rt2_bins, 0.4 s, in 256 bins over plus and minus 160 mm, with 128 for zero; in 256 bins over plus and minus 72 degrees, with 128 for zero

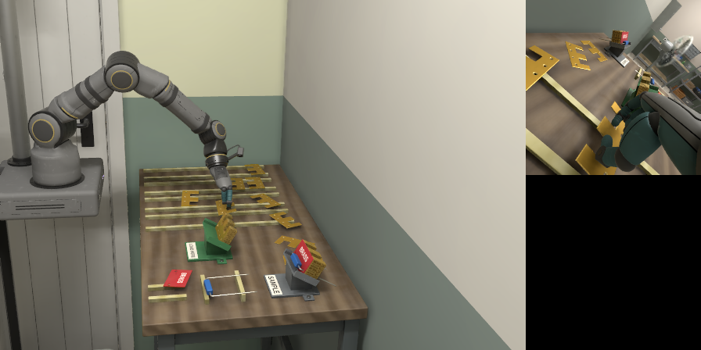R 534 -116 900, 10 0 -99, 2 -100 1, 10, tips 15 23 91, 15 54 92, 5 38 52. Base. Camera 321 -1751 1626, 17 92 -36, 98 -17 3

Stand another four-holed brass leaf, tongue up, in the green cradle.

0 125 105 163 128 97 129 255 128 128 128 128 128 128 128 128 128 128 128 128
